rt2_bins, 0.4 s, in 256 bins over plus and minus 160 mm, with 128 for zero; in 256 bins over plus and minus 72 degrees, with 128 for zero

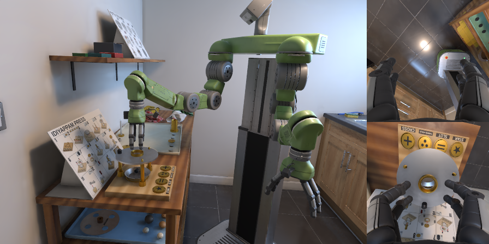R 613 -160 1037, 0 0 -100, 55 83 0, 69, tips 18 -42 146, 18 43 147, -18 42 147, -18 -43 146. L 357 392 953, 0 0 -100, 0 -100 0, 126, tips 18 74 147, 18 -74 147, -18 -74 147, -18 74 147. Base. Camera 1055 648 1378, -63 -73 -26, -76 64 4

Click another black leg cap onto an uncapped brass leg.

0 132 159 128 128 128 134 116 128 128 128 128 128 128 128 128 128 128 128 128 128 128 128 128 128 128 0 128 128 128 128 128 128 128 128 128 128 128 128 131 128 121
